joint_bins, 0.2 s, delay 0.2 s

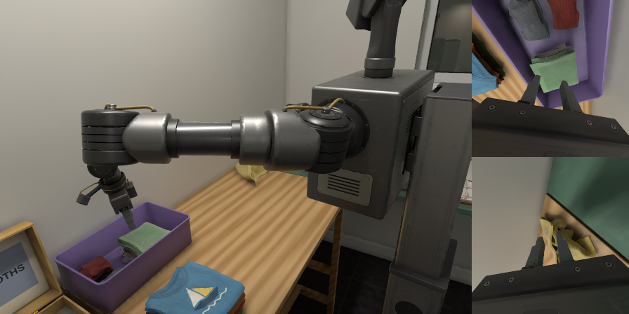R joints 64 42 -67 37 -51 24 -54, 710 -431 83, 51 52 -68, -47 -49 -73, 25. L joints 99 47 -111 79 -69 18 9, 577 392 170, 1 -20 -98, 91 -41 10, 40. Torso joints 763. Base. Camera -161 784 662, 59 -71 -37, -78 -63 -4

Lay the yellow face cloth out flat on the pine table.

123 129 135 133 132 123 136 50 128 128 128 128 128 128 128 92 128 128 128 128
